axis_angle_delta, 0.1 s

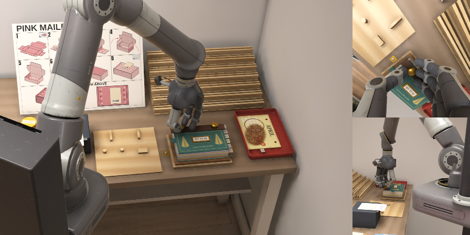R 547 -135 84, 0 0 -100, 99 -14 0, 17, tips 0 -20 175, 30 16 177, 0 21 178, -30 18 177. Base. Camera -728 -589 1363, 69 26 -68, 40 -91 6

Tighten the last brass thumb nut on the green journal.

position: 0.1 0.1 0.0; rotation: 0.00 0.00 -1.00 28.0; gripper: 0.2; thumb: 0.0 0.7 -0.2; index: 0.0 -0.2 -0.1; middle: 0.0 -0.6 -0.2; ring: 0.0 -0.2 -0.1
base: 0.0 0.0 0.0
